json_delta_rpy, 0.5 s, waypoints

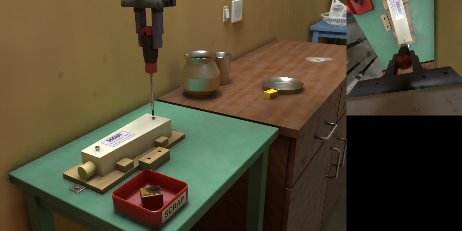R 746 145 1016, -1 0 -100, 100 -4 -1, 31. Base. Camera 243 770 1179, 54 -75 -39, -82 -57 -3

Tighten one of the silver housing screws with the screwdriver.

{"arm": {"position": {"x": 4.4, "y": 0.7, "z": 0.0}, "rotation": {"roll": 0.1, "pitch": -0.2, "yaw": 67.9}, "grip": 0.19}, "base": {"forward": -0.3, "left": -0.3, "turn_left": 0.0}}
